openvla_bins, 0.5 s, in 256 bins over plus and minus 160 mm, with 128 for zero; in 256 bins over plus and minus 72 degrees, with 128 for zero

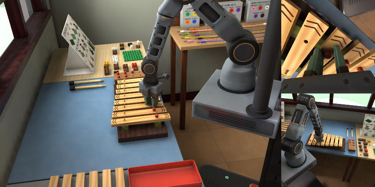R 50 40 1326, 5 85 52, 81 27 -52, 26. Base. Camera 805, -5 -86 -52

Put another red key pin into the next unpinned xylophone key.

117 93 139 128 128 128 71 128 128 128
